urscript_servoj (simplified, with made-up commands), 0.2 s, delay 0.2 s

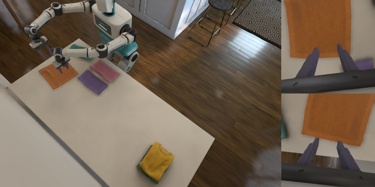R joints 98 26 -98 49 -70 88 -70, 614 -207 902, -2 20 -98, 100 6 -1, 53. L joints 97 4 -96 45 -73 83 -46, 601 5 901, 2 -21 -98, -100 -6 0, 53. Torso joints 281. Base. Camera 852 989 2128, -40 -27 -88, -69 72 9
right: servoj([1.7143, 0.4481, -1.7082, 0.8546, -1.2298, 1.5376, -1.2286])
right: rq_move(150)
left: servoj([1.6988, 0.0622, -1.6688, 0.7837, -1.2702, 1.4496, -0.7983])
left: rq_move(150)
set_torso([0.281])
set_base([0.000, 0.000, 0.0000])

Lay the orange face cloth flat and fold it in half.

right: servoj([1.7017, 0.3412, -1.6983, 0.7475, -1.2288, 1.5477, -1.2790])
left: servoj([1.7204, 0.1649, -1.7089, 0.8993, -1.2478, 1.4176, -0.7447])
set_base([0.000, 0.000, -0.0422])
